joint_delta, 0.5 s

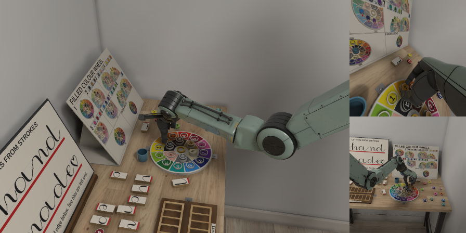R joints 24 31 59 -31 -69 58, 661 -357 36, 0 0 -100, 23 -97 0, 10, tips 19 35 148, 21 75 150, 8 54 76, -14 51 67. Torso joints 713. Base. Camera 475 568 815, 13 -80 -59, -99 -17 2

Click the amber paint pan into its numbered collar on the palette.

R500503481497512508490t507545479i509457477m500500502r500500502 B500500500
